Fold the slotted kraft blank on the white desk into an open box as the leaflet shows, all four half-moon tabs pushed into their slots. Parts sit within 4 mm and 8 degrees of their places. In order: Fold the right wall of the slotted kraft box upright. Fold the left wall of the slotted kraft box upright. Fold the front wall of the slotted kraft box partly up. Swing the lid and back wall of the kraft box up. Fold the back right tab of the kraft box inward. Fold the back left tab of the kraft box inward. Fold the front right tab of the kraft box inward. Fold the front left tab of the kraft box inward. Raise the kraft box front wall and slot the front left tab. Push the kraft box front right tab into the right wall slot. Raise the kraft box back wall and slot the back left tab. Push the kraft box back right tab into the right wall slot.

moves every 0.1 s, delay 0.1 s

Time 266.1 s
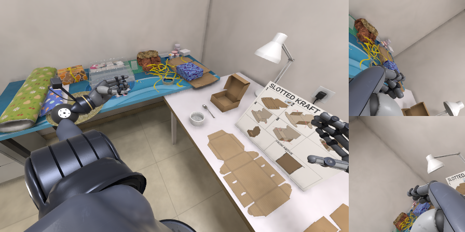C545 R578560293420495559559477578096t515488623i521606624m504606625r487607622l472604602e580627194 L451573366597494522521496402080t515512623i517394624m504440609r487436615l474422609e433630276 E544545

Ll502512464
Lm501501495l500499484
hold
Rm500499500 Lr500500499l500499497
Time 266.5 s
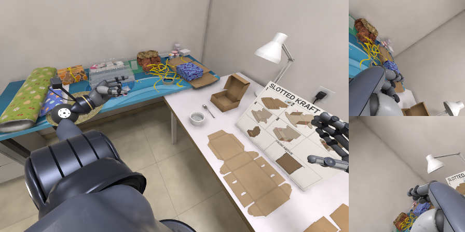C545 R578560293420495559559477578096t515488623i521606624m504606625r487607622l472604602e580627194 L451573366597494522521496402072t515512623i515395624m506456575r490460567l479461562e433630276 E544545

Ri498500500m500485500r500492501l500499501
Ri496500500m500453485r500462496l502480507
Ri495500500m501446465r502438471l505448498
Rm502460454r502448450l507438471
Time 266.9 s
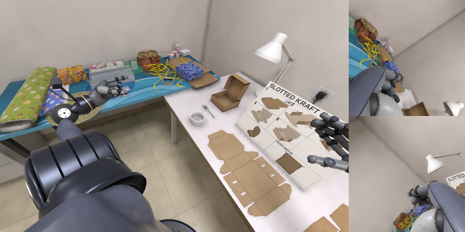C545 R578560293420495559559477578091t515488623i519605624m504584623r487592623l472598605e580627194 L451573366597494522521496402072t515512623i515394624m507456575r490460566l478461560e433630276 E544545

Ri498500500m502484466r503476452l505461452
Rl502488464
Rm501499495l500501484
Rr500500498
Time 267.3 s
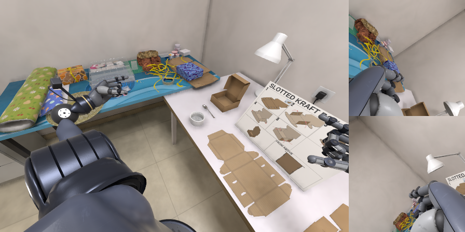C545 R578560293420495559559477578072t515488623i515605624m506544576r490540568l479538565e580627194 L451573366597494522521496402072t515512623i515394624m507456575r490460566l478461560e433630276 E544545

Rl500501497 E492502
E470508
E437517
E404526
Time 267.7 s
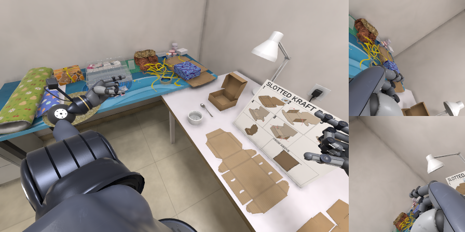C546 R575559296418495556556477580072t515488623i515606624m507544575r490540567l478539560e581626198 L446573364597494525525496403072t515512623i515394624m507456575r490460566l478461560e431629273 E542546

E381532
E372534
E380532
E403526
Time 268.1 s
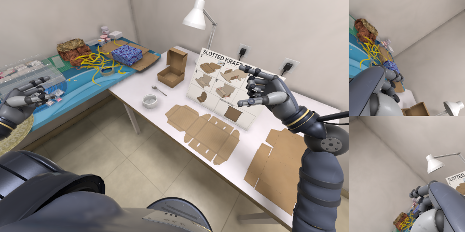C553 R538557325401495514515477596072t515488623i515606624m507544575r490540566l478539560e587624239 L392571328575494566566496425072t515512623i515394624m507456575r490460566l478461560e419627240 E516553

E438516
hold
hold
hold
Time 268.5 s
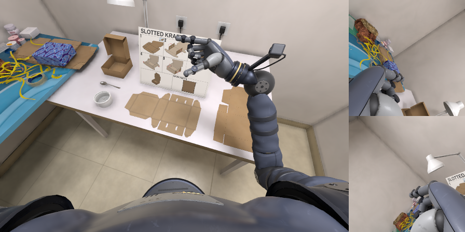C558 R504555334402495480482477596072t515488623i515606624m507544575r490540566l478540560e579622269 L366569288549494587587496451072t515512623i515394624m507456575r490460566l478461560e420625214 E496558

hold
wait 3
R500499500
R500497499498499503500
R499494498496497506500e500500499
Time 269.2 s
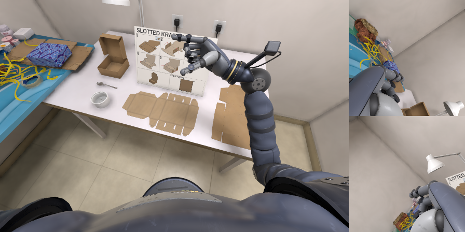C558 R503555334402494479480477595072t515488623i515606624m507544575r490540566l478539560e579622270 L365569287548494588588496452072t515512623i515394624m507456575r490460566l478461560e421625213 E495558

R499491497493496509500e501500500
R499487497490494513500e501500500
R500484498487493517500e500500500
R502482499484491519500e499500499
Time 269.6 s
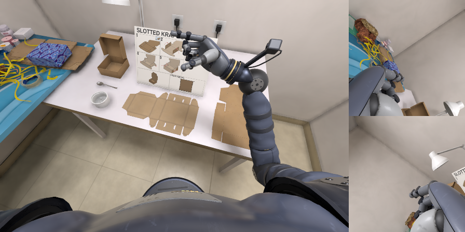C558 R503551332406479474477484596072t515488623i515606624m507544575r490540566l478540560e579622270 L365569287548494588588496452072t515512623i515394624m507456575r490460566l478461560e421625213 E495558

R504482500481489522500e499501499
R506481504478488525500e499501499
R509483509474487527500e499501499
R512486514470485529500e499501499
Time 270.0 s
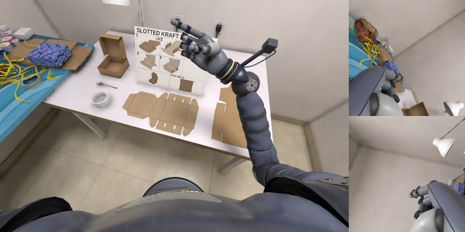C558 R506540333427437473462505592072t515488623i515606624m507544575r490540566l478540560e578623270 L365569287548494588588496452072t515512623i515394624m507456575r490460566l478461560e421625213 E495558

R513492520467484531500e499501499
R514499526463483533500e499501499
R513510532459482534500e499501498
R510523537456481535500e499501498
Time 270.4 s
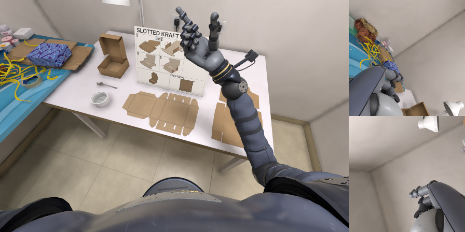C558 R512536342465406498437522575072t515488623i515606624m507544575r490540566l478540560e578623270 L365569287548494588588496452072t515512623i515394624m507456575r490460566l478461560e420625213 E495558

R506536540454481535500e499500499
R499550539451482535500e499500499
R492565535447483535500
R484578526444485535500
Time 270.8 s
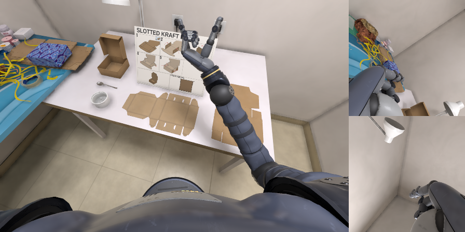C558 R516552362507420559408519536072t515488623i515606624m507544575r490540566l478540560e577623269 L365569287548494588588496452072t515512623i515394624m507456575r490460566l478461560e421625213 E495558

R477587514442487533500e500500500
R473591501440490532500e503498504
R477584491440495531500e504496508
R486565486446501528500e505494512
